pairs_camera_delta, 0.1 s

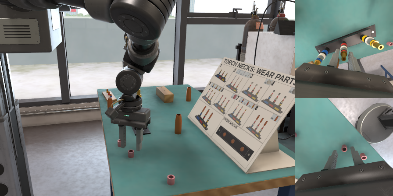R -50 145 752, 0 95 31, -94 -11 33, 42. L -54 -44 1017, 0 95 31, -34 29 -89, 29. Base. Camera 414, 1 -95 -31

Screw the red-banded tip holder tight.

R: position x=+0 y=+0 z=+0 | L: position x=+0 y=+0 z=+0 rotation rx=+0.0 ry=-0.3 rz=+0.0 | base forward=+0 left=+0 turn_left=+0.0
